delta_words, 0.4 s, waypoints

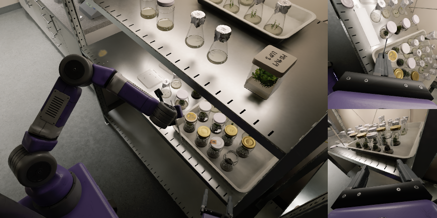R 210 882 251, 27 29 92, 96 0 -28, 80. L 47 767 566, 21 77 61, 95 -31 7, 3. Camera 952, 0 79 61, 100 -1 0

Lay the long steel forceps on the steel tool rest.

R right 17 up 2 away 67 cw 11 close 3 L left 59 down 48 away 81 tipnear 18 ccw 10 tipright 4 close 3
